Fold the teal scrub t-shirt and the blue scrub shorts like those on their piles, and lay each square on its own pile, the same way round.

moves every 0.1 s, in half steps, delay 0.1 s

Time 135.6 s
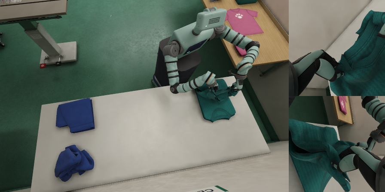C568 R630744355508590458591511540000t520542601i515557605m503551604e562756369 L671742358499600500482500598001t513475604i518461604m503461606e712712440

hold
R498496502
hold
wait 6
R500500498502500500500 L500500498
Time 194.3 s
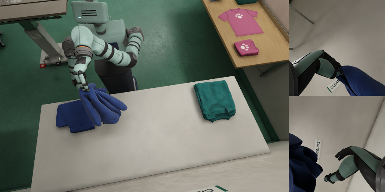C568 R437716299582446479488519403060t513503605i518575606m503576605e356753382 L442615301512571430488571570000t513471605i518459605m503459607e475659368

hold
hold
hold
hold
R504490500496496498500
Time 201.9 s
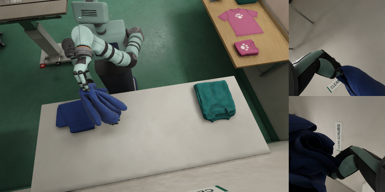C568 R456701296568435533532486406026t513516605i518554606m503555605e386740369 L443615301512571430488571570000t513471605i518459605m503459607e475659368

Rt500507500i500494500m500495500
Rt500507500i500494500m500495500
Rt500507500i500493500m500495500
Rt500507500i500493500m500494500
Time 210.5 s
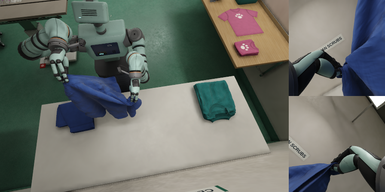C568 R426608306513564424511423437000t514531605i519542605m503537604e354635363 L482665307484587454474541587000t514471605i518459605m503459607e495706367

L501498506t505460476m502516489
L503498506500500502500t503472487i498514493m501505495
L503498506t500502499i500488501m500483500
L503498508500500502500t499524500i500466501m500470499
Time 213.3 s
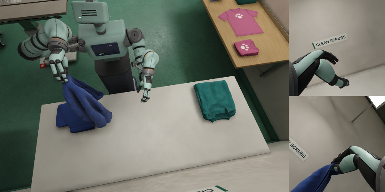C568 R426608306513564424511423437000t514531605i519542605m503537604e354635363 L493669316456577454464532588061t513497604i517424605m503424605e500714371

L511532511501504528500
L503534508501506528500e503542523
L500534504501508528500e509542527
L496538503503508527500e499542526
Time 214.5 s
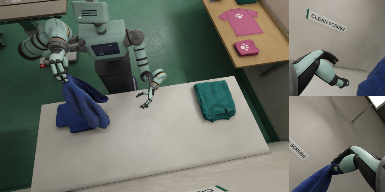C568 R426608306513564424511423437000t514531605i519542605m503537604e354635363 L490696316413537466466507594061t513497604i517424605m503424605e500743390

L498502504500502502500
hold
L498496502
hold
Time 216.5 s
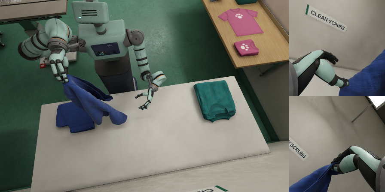C568 R426608306513564424511423437000t514531605i519542605m503537604e354635363 L489698316412534467467506594061t513497604i517424605m503424605e500744392

hold
hold
hold
hold
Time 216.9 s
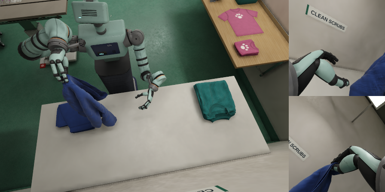C568 R426608306513564424511423437000t514531605i519542605m503537604e354635363 L489698316412534467467506594061t513497604i517424605m503424605e500744392

hold
hold
hold
hold
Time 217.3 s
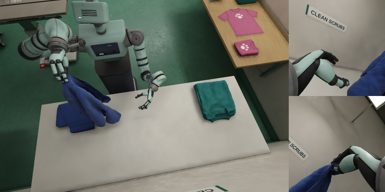C568 R426608306513564424511423437000t514531605i519542605m503537604e354635363 L489698316412534467467506594061t513497604i517424605m503424605e500744392

hold
hold
hold
hold
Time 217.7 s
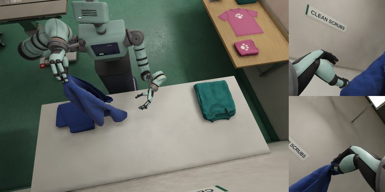C568 R426608306513564424511423437000t514531605i519542605m503537604e354635363 L489698316412534467467506594061t513497604i517424605m503424605e500744392

hold
hold
hold
hold
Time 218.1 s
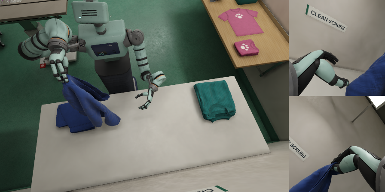C568 R426608306513564424511423437000t514531605i519542605m503537604e354635363 L489698316412534467467506594061t513497604i517424605m503424605e500744392

hold
hold
hold
hold
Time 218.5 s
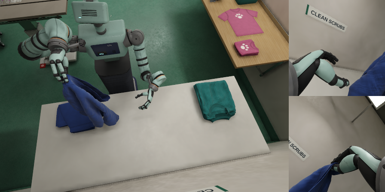C568 R426608306513564424511423437000t514531605i519542605m503537604e354635363 L489698316412534467467506594061t513497604i517424605m503424605e500744392

hold
hold
hold
hold
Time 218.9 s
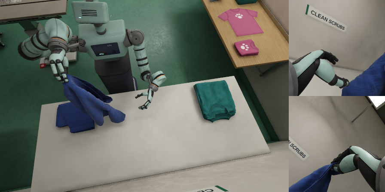C568 R426608306513564424511423437000t514531605i519542605m503537604e354635363 L489698316412534467467506594061t513497604i517424605m503424605e500744392

hold
hold
hold
hold
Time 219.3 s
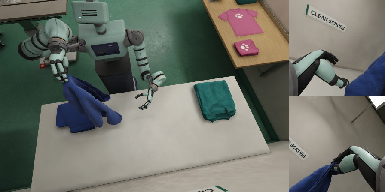C568 R426608306513564424511423437000t514531605i519542605m503537604e354635363 L489698316412534467467506594061t513497604i517424605m503424605e500744392

hold
hold
hold
hold
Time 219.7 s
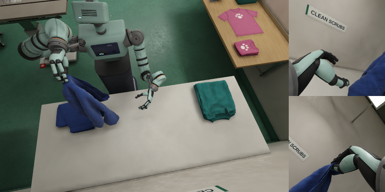C568 R426608306513564424511423437000t514531605i519542605m503537604e354635363 L489698316412534467467506594061t513497604i517424605m503424605e500744392

hold
hold
hold
hold
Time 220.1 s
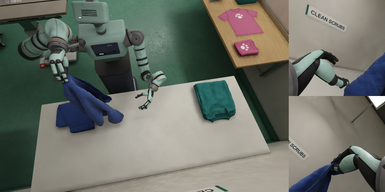C568 R426608306513564424511423437000t514531605i519542605m503537604e354635363 L489698316412534467467506594061t513497604i517424605m503424605e500744392

hold
hold
hold
hold
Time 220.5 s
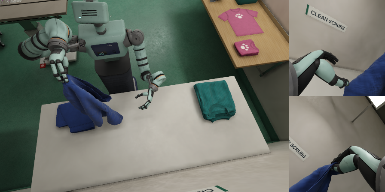C568 R426608306513564424511423437000t514531605i519542605m503537604e354635363 L489698316412534467467506594061t513497604i517424605m503424605e500744392

hold
Ri494472482
hold
hold
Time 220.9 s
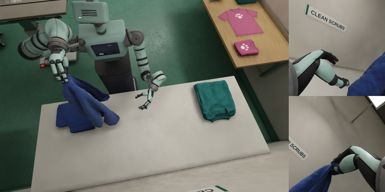C568 R426608306513564424511423437000t514531605i519542605m503537604e354635363 L489698316412534467467506594061t513497604i517424605m503424605e500744392

hold
hold
hold
hold
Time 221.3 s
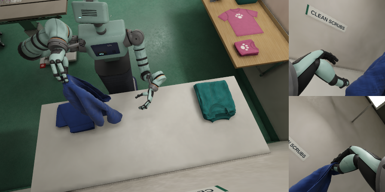C568 R426608306513564424511423437000t514531605i519542605m503537604e354635363 L489698316412534467467506594061t513497604i517424605m503424605e500744392

hold
hold
hold
hold
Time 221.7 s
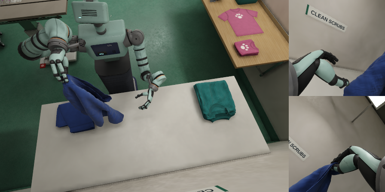C568 R426608306513564424511423437000t514531605i519542605m503537604e354635363 L489698316412534467467506594061t513497604i517424605m503424605e500744392

hold
hold
hold
hold
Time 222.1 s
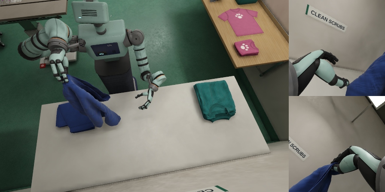C568 R426608306513564424511423437000t514531605i519542605m503537604e354635363 L489698316412534467467506594061t513497604i517424605m503424605e500744392

hold
hold
hold
hold
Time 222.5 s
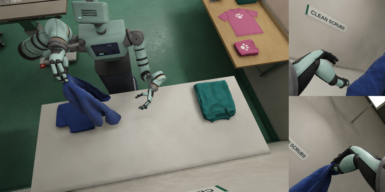C568 R426608306513564424511423437000t514531605i519542605m503537604e354635363 L489698316412534467467506594061t513497604i517424605m503424605e500744392

L487490505500500498500t500497500i500503500m500503500e512498501
L475484507t500495500m500502500e522496505
L465480508500500496500t500484500i500509500m500505500
L457476509501502494500t500499500i500501500m500501500
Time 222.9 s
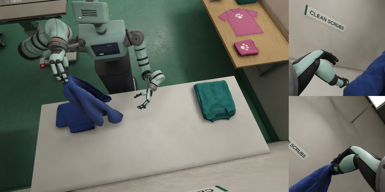C568 R426607306513564424511423437000t514531605i519542605m503537604e354635363 L485696317412535467467506594055t513494604i517427605m503426605e503744392

L446472510503502494500
L441470509503502494500
L441468509501502494500
L441468509501502494500e509476479
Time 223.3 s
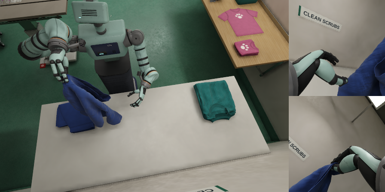C568 R426608306513564424511423437000t514531605i519542605m503537604e354635363 L473691318414540469469506595054t513493604i517427605m503427605e502740388

L440468511501502494500e511474479
L444468511501502494500e495474475
L446470510501502494500
L451474508502502496500
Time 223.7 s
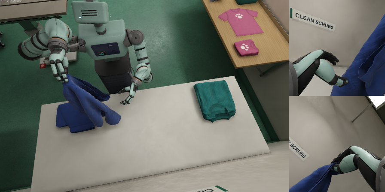C568 R426607306513564424511423437000t514531605i519542605m503537604e354635363 L462685319415544470470507595054t513494604i517427605m503427605e503735384

L461480507502502496500
L471484507
L485490504
hold
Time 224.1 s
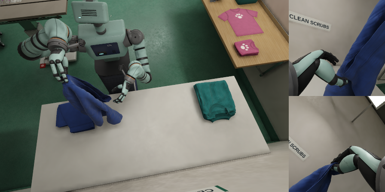C568 R426608306513564424511423437000t514531605i519542605m503537604e354635363 L453681320416547472471506595054t513494604i517427605m503427605e500730379

L502496504
hold
hold
hold
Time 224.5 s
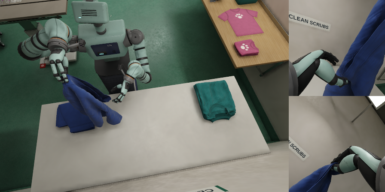C568 R426608306513564424511423437000t514531605i519542605m503537604e354635363 L453681321416546472471506596054t513494604i517427605m503427605e500730380

hold
hold
hold
hold
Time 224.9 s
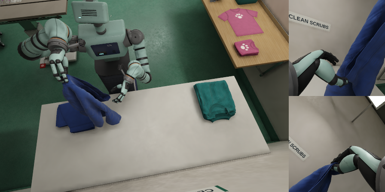C568 R426608306513564424511423437000t514531605i519542605m503537604e354635363 L453681321416546472471506596054t513494604i517427605m503427605e500730380

hold
hold
hold
hold
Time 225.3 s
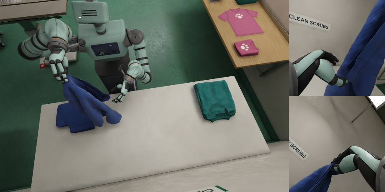C568 R426608306513564424511423437000t514531605i519542605m503537604e354635363 L453681321416546472471506596054t513494604i517427605m503427605e500730380

hold
hold
hold
hold
